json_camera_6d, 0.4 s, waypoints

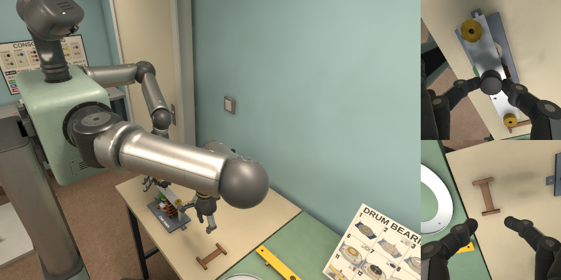R -19 301 938, -1 85 53, -50 -46 73, 34, tips 0 -27 145, 23 102 129, 0 25 147, -23 102 129. L -202 189 1158, 0 85 53, 97 -12 21, 23, tips 0 22 144, 23 -87 141, 0 -19 146, -23 -83 143. Base. Camera 939, 0 -85 -53
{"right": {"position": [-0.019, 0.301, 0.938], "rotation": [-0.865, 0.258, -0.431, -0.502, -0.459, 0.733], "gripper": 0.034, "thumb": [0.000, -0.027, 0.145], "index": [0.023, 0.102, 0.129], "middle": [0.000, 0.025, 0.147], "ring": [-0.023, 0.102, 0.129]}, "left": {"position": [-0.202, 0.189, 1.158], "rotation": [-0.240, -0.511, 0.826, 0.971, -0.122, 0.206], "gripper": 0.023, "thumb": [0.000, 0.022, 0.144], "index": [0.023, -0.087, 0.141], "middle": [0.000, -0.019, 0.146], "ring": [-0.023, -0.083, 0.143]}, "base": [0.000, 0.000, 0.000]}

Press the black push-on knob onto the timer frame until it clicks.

{"right": {"position": [-0.019, 0.301, 0.938], "rotation": [-0.865, 0.258, -0.430, -0.502, -0.459, 0.733], "gripper": 0.034, "thumb": [0.000, -0.027, 0.145], "index": [0.023, 0.102, 0.130], "middle": [0.000, 0.025, 0.146], "ring": [-0.023, 0.102, 0.129]}, "left": {"position": [-0.202, 0.193, 1.161], "rotation": [-0.240, -0.512, 0.825, 0.971, -0.123, 0.206], "gripper": 0.008, "thumb": [0.000, -0.004, 0.133], "index": [0.023, -0.087, 0.141], "middle": [0.000, 0.020, 0.124], "ring": [-0.023, -0.089, 0.140]}, "base": [0.000, 0.000, 0.000]}
